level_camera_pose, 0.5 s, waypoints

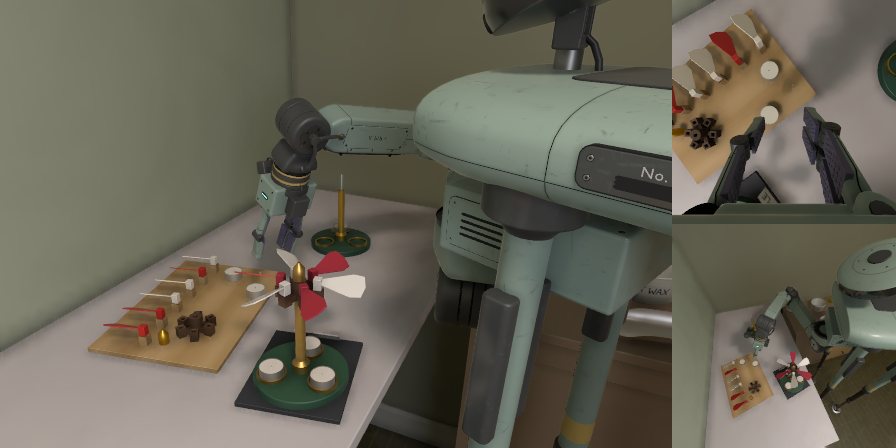R -113 396 837, -25 94 22, 77 6 63, 49. Base. Camera 1362, 0 39 92, 100 -1 0
R472599459475594522577506563049 B500500500

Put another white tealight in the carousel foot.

R466609454471593524563500577049
